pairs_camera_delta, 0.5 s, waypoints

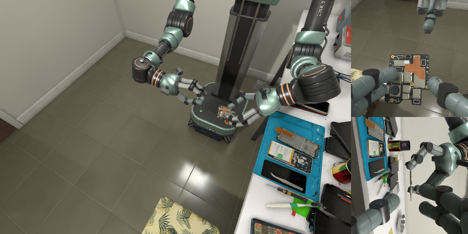R 86 -64 608, 89 45 -11, 13 -48 -87, 22, tips 0 -20 145, 12 19 146, -12 18 146. L 186 -15 584, -71 28 64, 23 -77 59, 41, tips 0 30 145, 12 -22 145, -12 -34 147. Camera 1478, -4 -55 -84

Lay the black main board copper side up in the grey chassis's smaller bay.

R: position x=-9 y=-5 z=+1 rotation rx=+0.0 ry=+0.0 rz=-0.1 grip=+1 thumb thumb_x=+0 thumb_y=+1 thumb_z=+0 index index_x=+0 index_y=+0 index_z=+0 middle middle_x=+0 middle_y=+0 middle_z=+0 | L: position x=+0 y=+0 z=+0 grip=-15 thumb thumb_x=+0 thumb_y=-10 thumb_z=-2 index index_x=+0 index_y=+0 index_z=+0 middle middle_x=+0 middle_y=+15 middle_z=-3
